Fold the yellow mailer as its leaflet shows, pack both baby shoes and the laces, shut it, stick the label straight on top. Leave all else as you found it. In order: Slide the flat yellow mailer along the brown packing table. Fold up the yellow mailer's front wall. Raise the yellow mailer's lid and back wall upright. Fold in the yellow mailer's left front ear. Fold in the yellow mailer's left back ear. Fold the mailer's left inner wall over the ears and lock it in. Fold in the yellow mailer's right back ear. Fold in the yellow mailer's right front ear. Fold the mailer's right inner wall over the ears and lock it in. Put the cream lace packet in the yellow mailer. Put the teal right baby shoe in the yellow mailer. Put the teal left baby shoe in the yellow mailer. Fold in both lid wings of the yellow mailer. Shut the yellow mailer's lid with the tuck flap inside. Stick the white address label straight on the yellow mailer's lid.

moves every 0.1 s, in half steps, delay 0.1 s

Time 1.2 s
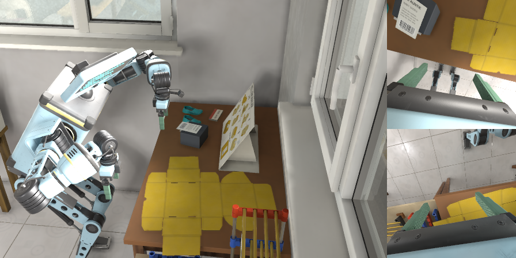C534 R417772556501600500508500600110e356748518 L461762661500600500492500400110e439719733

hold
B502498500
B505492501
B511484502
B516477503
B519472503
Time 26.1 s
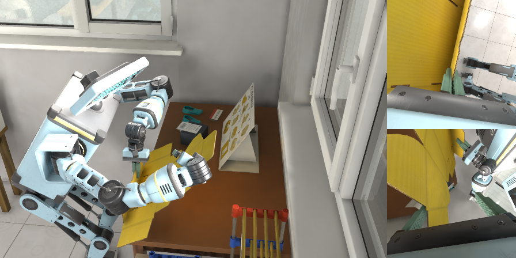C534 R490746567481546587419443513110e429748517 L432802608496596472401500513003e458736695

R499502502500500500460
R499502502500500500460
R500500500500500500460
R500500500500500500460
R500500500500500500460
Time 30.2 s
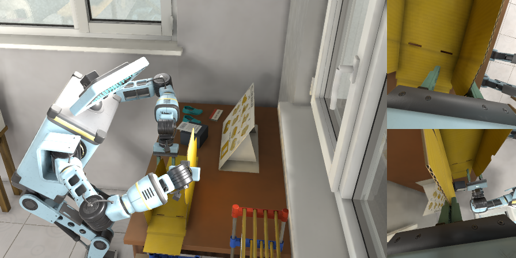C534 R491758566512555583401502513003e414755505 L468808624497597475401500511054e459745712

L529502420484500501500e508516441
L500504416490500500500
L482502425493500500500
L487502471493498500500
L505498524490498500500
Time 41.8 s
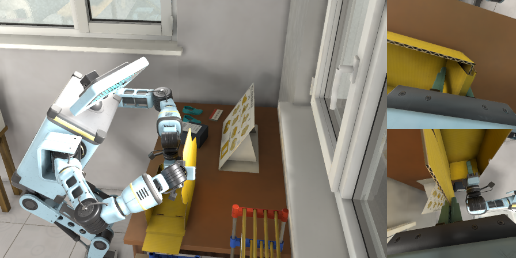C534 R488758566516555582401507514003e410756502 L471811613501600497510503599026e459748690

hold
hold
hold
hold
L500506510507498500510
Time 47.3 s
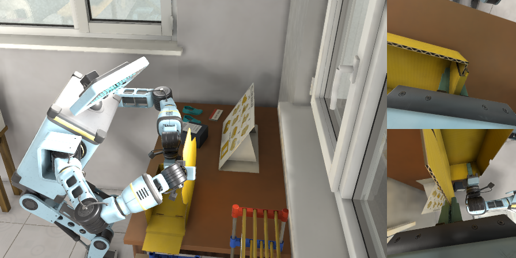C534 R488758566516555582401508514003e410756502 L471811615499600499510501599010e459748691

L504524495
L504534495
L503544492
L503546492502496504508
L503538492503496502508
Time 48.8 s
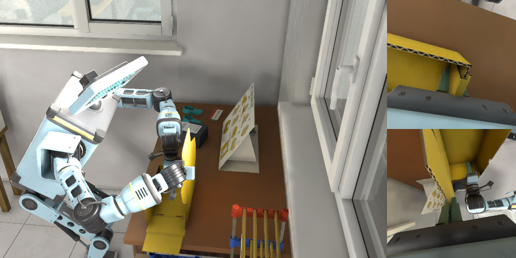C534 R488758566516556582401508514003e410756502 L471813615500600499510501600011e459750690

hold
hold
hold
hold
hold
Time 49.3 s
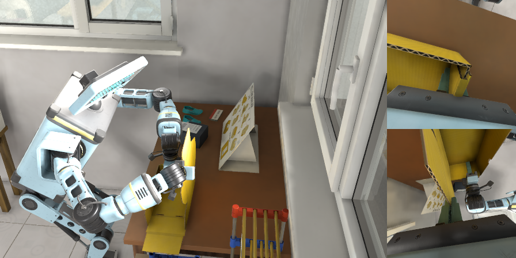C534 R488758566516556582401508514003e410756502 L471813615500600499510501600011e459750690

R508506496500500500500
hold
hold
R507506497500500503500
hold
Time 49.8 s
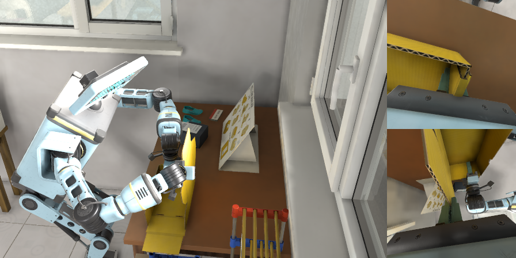C534 R488758566516556582401508514003e410756503 L471813615500600499509501600011e459750690

R505506496500500500500
hold
hold
hold
R508504496500500503540 L504540495
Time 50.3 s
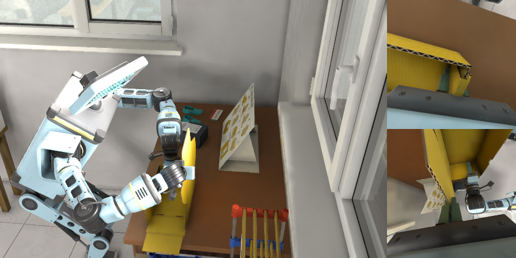C534 R488758566516555582401509514003e410757502 L471813615500600499509501600011e459750690

R507506490500500503540 L502530497
R504512464501500508540 L502520497
R503516435502500511540 L501512498
R504520416499500509530 L500510497
R504528414495500506500
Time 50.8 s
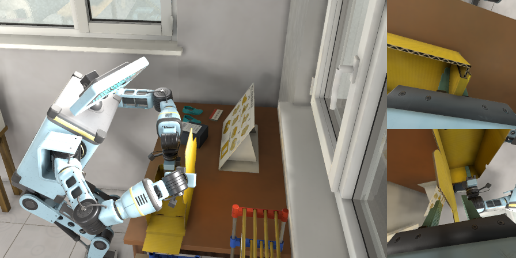C534 R488761554513556582401503514063e409757502 L471813615501600499509501600010e459750691

R501548431491500506500
R500572456486500505500e489504495
R501592478482500504500
R501604491480500503500
R500610497479500502500
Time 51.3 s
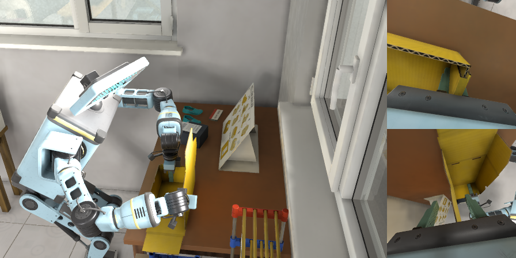C534 R488781544510567574401500513064e407760501 L471813615501600499509501600010e459750691

R498610499478500504500
R493598500480500503500
R486584502482500501500e489506495
R466558505482500501500e471496486
R445528514483500503500
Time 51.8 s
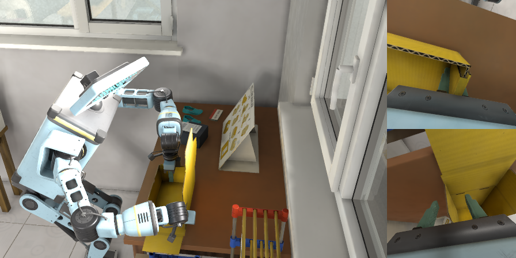C534 R484805544508580560401500513064e403764500 L471813615501600499509501600010e459750691

R433514528480500503500
R433506541476500502500
R454504560471500506500
R480502572468500506500
R507502569469498505500
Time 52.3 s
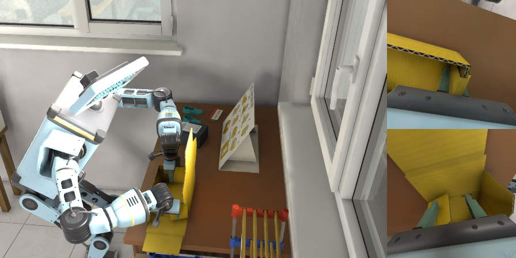C534 R470807558506592538401500514064e401762498 L471813615501600499509501600010e459750691

R522500548476498502500
R512500501489500502500
R492500453497500500500e478486486
R480502416
R473502404
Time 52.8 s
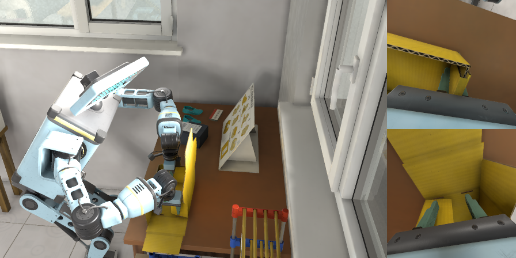C534 R470807554504596527401501514064e403760499 L471813615501600499509501600010e459750691

R468502408
R464500424
R450502456499500502500
R438502487
R449500512
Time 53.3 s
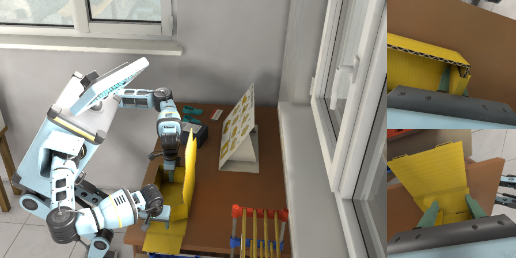C534 R458807538504596527401500514064e385757493 L471813615501600499509501600010e459750691

R469500529
R493502547
R516502553
R541502535
R561502515e557508517
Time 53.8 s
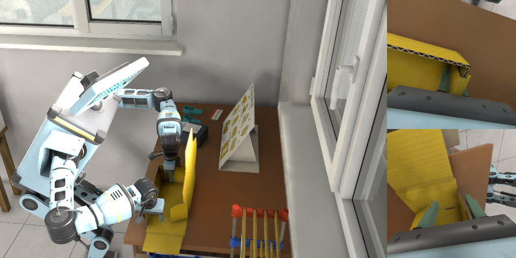C534 R458807549504596527401500514064e390759494 L471813615501600499509501600010e459750690

R565502515e564506521
R560502529496500499500
R546502556492500501500 L501512498502500501500
R531502580490500500500
R520502589488500499500
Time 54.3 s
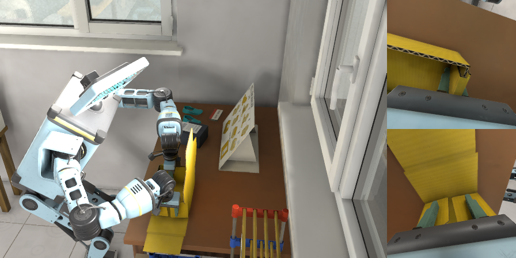C534 R471807560503598522401500513064e409761502 L471813615500600499509501600010e459750690

R513502581490500500500
R507500552494500501500
hold
R500502500
hold
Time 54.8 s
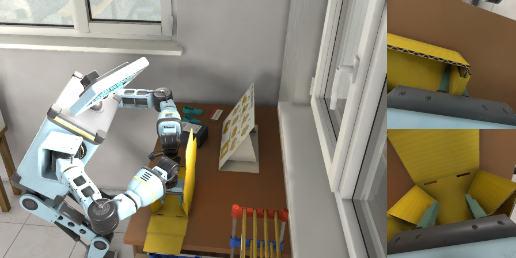C534 R473807572502599517401500513063e418762508 L471813615500600499509501600010e459750690

hold
hold
hold
R503504500
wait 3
R501502498500500500540 L501512498502500501490
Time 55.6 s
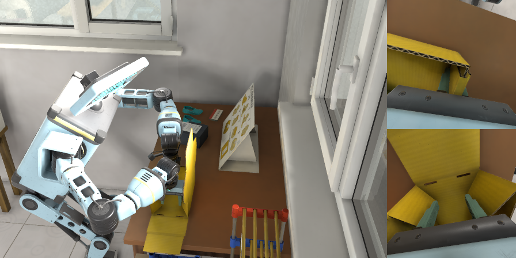C534 R473807572502598517401500513064e418763508 L471813615500600499509501600010e459750690

R501502498500500500540
R501502498500500500540
R503500500500500500532
hold
hold
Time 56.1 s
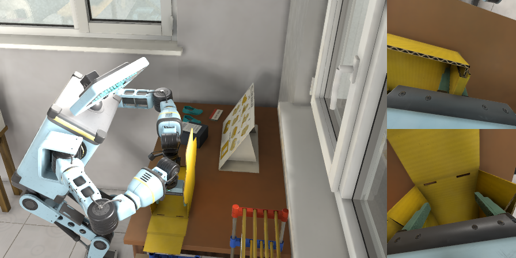C534 R473807572502598517401500513110e418763508 L471813615500600499509501600009e459750690

hold
hold
R500482497e496484495
R497450493503500500500
R494426488506500499500
R492420484504498501500
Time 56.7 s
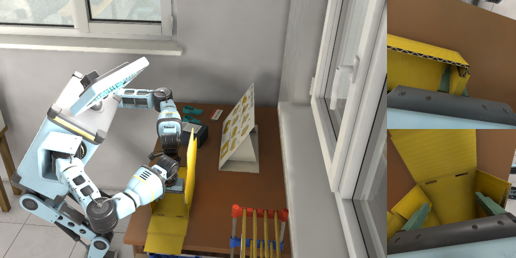C534 R472800571503598518401500513110e417758506 L471813615500600499510501600009e459750690

R492436474504498501500
R490464456507498500500
R485490432510500500500 L500512500499498502500
R482504413511500498500 L500510500496498502500
R479508403513500499500 L500510500489498502500
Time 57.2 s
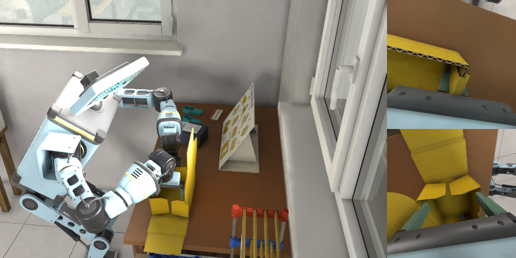C534 R468789556503596526401500512110e404756499 L471813615500600498510502600009e460750691

R479508400513500499500 L500508500483500503500
R477508399513500499500 L500508500482500504500
R477510399513500499500 L500506500485500504500
R477512402511500498500 L500506500490500503500
R479514400511500498500
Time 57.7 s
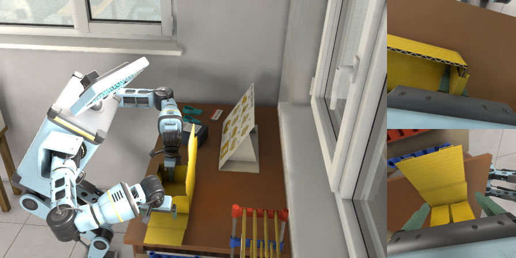C534 R462791531504593537401500512110e384755493 L471812615499599486509514599009e460753699

R476520401508500499500
R475530405504500501500
R478542425
R486552455
R495560484
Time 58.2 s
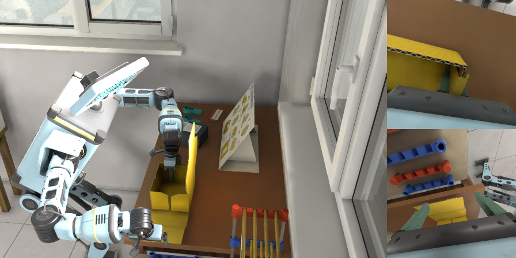C534 R456798507505590542401500512110e376754492 L471812615499599485510515598009e460753699

R501566506
R502552521
R502524531
R504492528501498498500
R503464517501496498500
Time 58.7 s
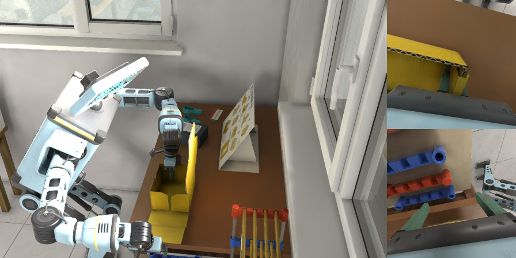C534 R455810511505591542401500512110e376755492 L471812615499599485510515598009e460753699

R500448510500496497500 L500506497499498502500
R501442508501494496500
R500440510502492497500
R501436516501488496500
R500436527500482493500 L500506500502500501500
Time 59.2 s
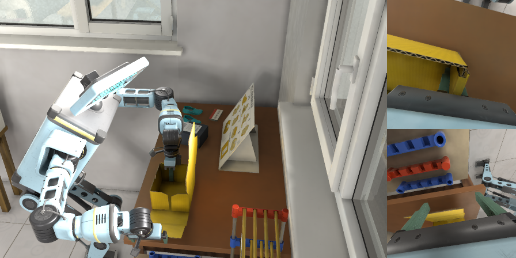C534 R456795514505590543400503506110e376754492 L471812615499599485509515598009e460753699

R501440540501476488500 L501508498507500500500
R502454551501470486500e512490501 L500508497512498501500e499500484
R504472560499466484500 L500510497516498499500e498490469
R505488565499466484500 L500512497517498500500e497488463
R505500568498468486500 L501512498514498501500
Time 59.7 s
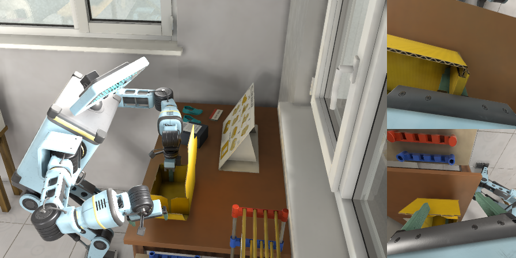C534 R456783527506590543403516480110e380752492 L471813615500600495510505599009e460750692

R506504566496468485500 L501512498507498500500
R507506562493466485500
R508508557491466489500
R508510553488468489500
R510512551489468487500 L500512500502498501500
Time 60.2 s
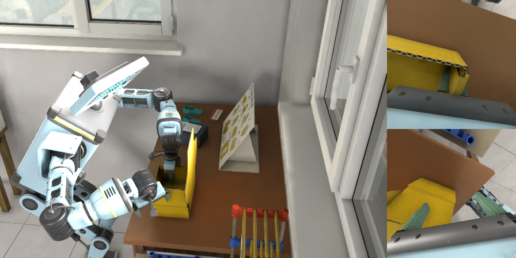C534 R458784544505592539417525450110e388754494 L471813615500600499510501600009e459750690

R509516549491468489500
R507516537494474491500
R503508520
R499502504500496500500
hold
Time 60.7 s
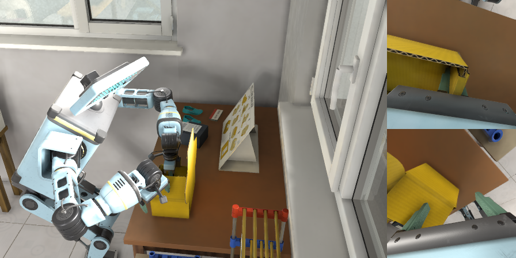C534 R459786553505594534431528433110e394755495 L471813615500600499510501600009e459750691

hold
R505508514500488497460
R510516527500478493460
R511518533500474493461
R509518531497474493500
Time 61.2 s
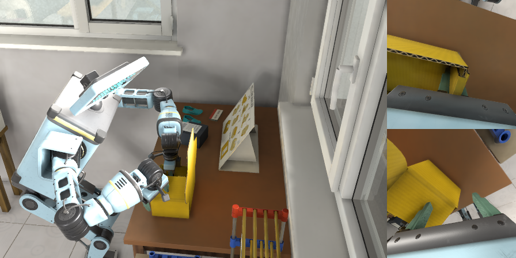C534 R461788557505594534439530427082e397757497 L471813615500600499510501599009e459750690

R509520529496472492500e528502513
R510520527493470493500
R510516524490470493500
R509518521486470495500
R508518513482472494500
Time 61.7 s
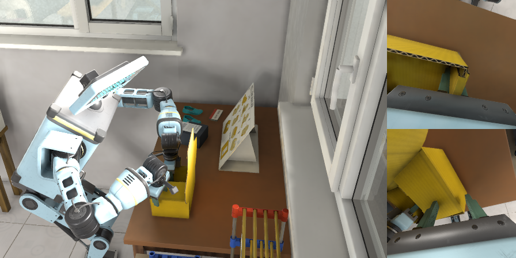C534 R463792564503596529463528411064e406758500 L471813615500600499510501599009e459750690

R505522506478474496500
R504534505476478500500
R503544502474480501500
R501550498477484501500
R500556493482488501500
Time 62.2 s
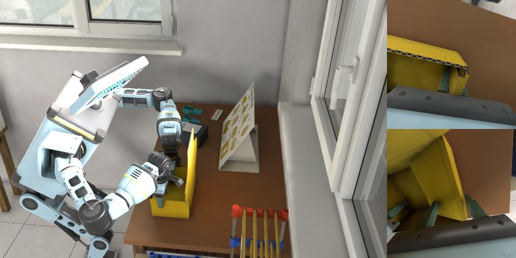C534 R465800566501600509484509402064e414761505 L471813615500600499510501599009e459750690

R499556482486494502500e502510501
R499548474
R500528480497500500500
hold
hold
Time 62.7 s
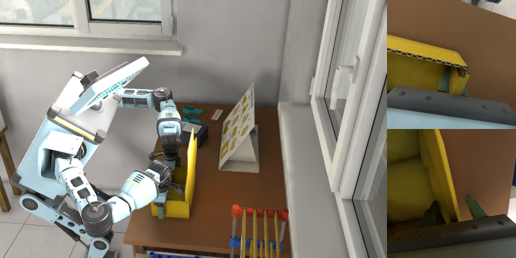C534 R464811562500600500489500401065e413763505 L471813615500600499510501599009e459750690

hold
R501504496500502500460
R500506490500500500460
R499506487500500500460
R499504487497500500460
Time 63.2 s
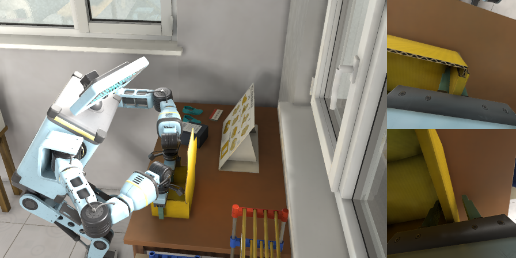C534 R464812562500600502489502401037e412763504 L471813614500600498510502600009e459750690

R499504482497502500464
R500502480
R500498483
R499494484
R501494486492502501500
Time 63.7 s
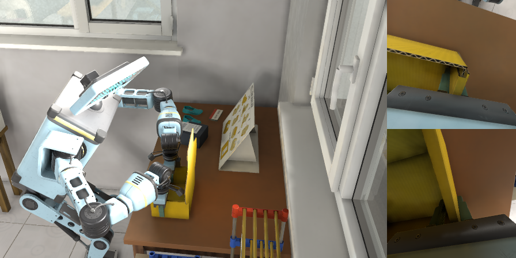C534 R464811562501600503489503401027e411763504 L471813614500600498510502599009e459750690

hold
hold
R499506487494502501510
R501512488494502501505
R500510490
hold
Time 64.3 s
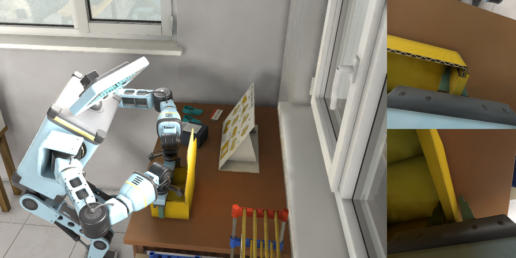C534 R464811561501600502488502401033e411763504 L471813614500600499510501599009e459750690

hold
hold
L503512507
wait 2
R500506493497500500468
hold
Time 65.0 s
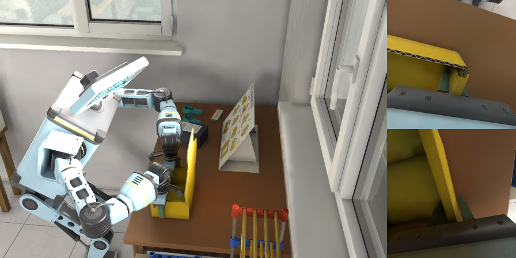C534 R464811561501600502489502401030e412763504 L471813614500600498510502599009e459750690

hold
R501506486
R501504486
hold
R499500487
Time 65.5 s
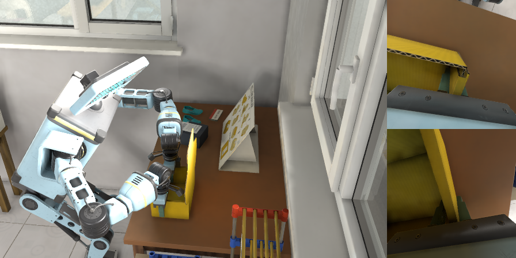C534 R464811562501600503489503401025e411763504 L471813614500600498510502599009e459750690

R501496488
R500494490
hold
hold
R500500490
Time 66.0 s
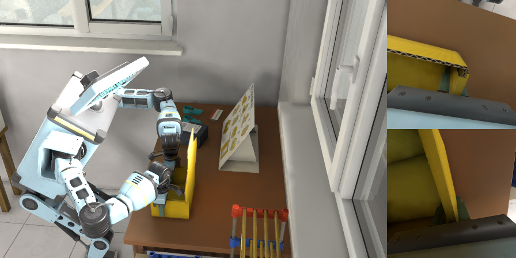C534 R464811561501600502489502401023e411763504 L471813614500600498510502599009e459750690

hold
hold
R501506491494502501510
R500510493494502501505
R500510493
R500504497496500502500
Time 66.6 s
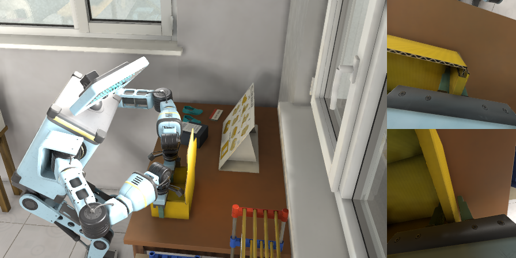C534 R464812561501600502488502401029e411763504 L471813614500600499510501599009e459750690

hold
hold
hold
hold
R501504496497500500472
hold
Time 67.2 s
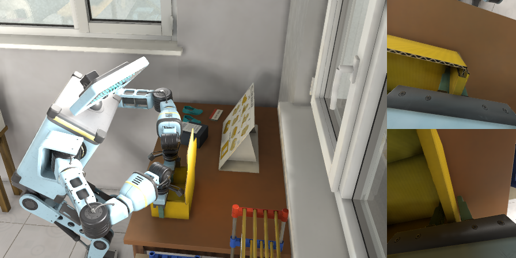C534 R464812561500600501489501401024e412763504 L471813614500600498510502599009e459750690

R500504490
hold
R501504488
R501502488
R501498491
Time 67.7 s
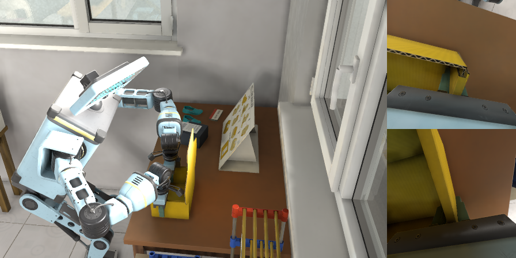C534 R464812561501600502489502401020e411763504 L471813614500600498510502599009e459750690

R500494493
hold
hold
hold
hold
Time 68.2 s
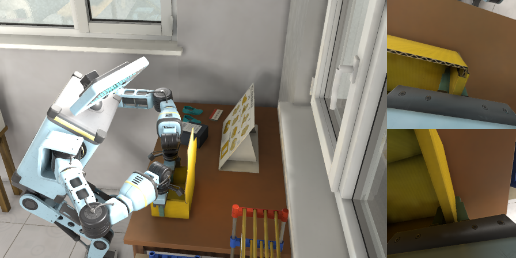C534 R464811561500600502489502401019e411763504 L471813614500600498510502599009e459750690

R501504496497502500510
R501510496497502500505
hold
hold
hold
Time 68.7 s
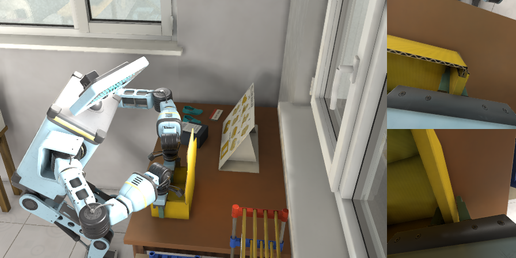C534 R464812560500600501488501401024e411763504 L471813614500600499510501599009e459750690

hold
R501504498497500500476
R502504497
R501502491
R501500491
R502496494
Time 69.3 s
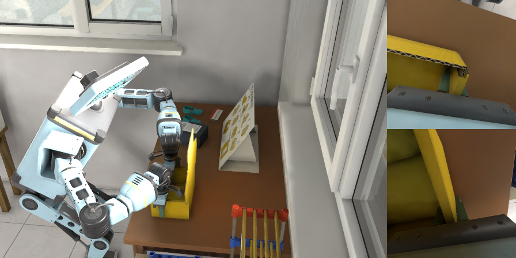C534 R464812561501600502488502401018e411763504 L471813614500600498510502599009e459750690

R501494496
R501494496
hold
hold
hold
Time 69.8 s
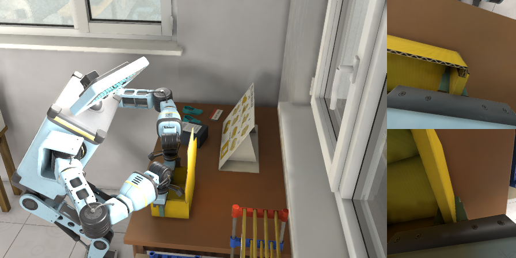C534 R464811561500600501488501401016e411763504 L471813614500600498510502599009e459750690

R502498497503500500500
R501498496508500499500
R501498496513500499500
R501496498513500499500
R503492500511500498500
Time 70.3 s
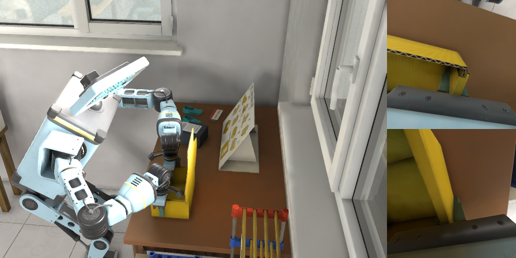C534 R464812560501600505488505401011e409763503 L471813614500600499510501599009e459750690

R503492500
hold
hold
R502496501502500501500
R502500501492500501500
hold
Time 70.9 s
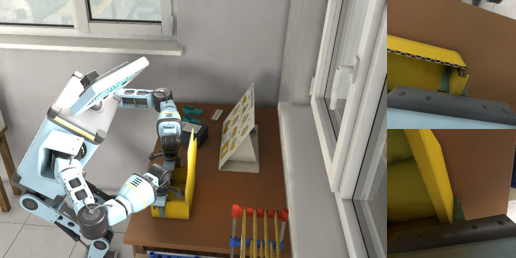C534 R464812560501600502488502401010e411763503 L471813614500600499510501600009e459750690

hold
R500500500497500500500
hold
R502502501497500500508
R502510501
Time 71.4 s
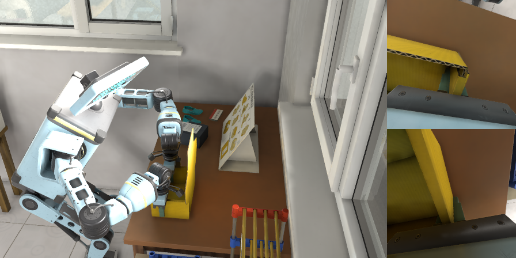C534 R464812560500600501488501401010e411763504 L471813614500600499510501599009e459750690

R500520503
R499528502
R499538502
R499546502
R499552502e500512503
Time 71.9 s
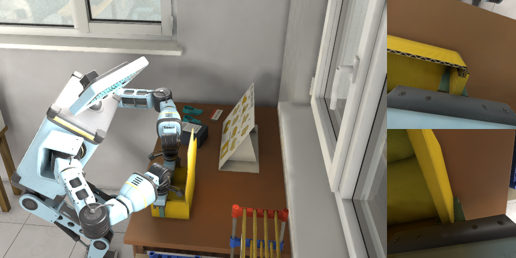C534 R464812560501600500489500401011e411764504 L471813614500600498510502599009e459750690

R499552502e499512502
Re499514502
hold
hold
R499550502499502502490
